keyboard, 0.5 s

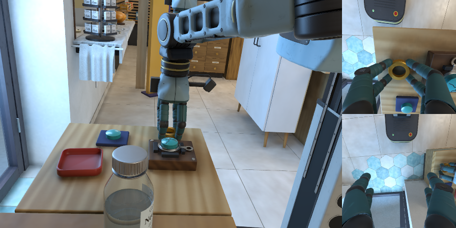R 37 116 815, 0 100 0, -1 0 -100, 112, tips 19 -66 131, 19 66 131, -19 66 131, -19 -66 131. L 19 284 583, -1 100 0, 10 0 -100, 25, tips 19 21 130, 19 -21 130, -19 -22 130, -19 22 131. Base. Camera 299, 3 38 92, 100 -8 0

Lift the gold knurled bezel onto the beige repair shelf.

L> f1 z6 thumb 0 7 1 index 0 -12 2 middle 0 -14 3 ring 0 14 3
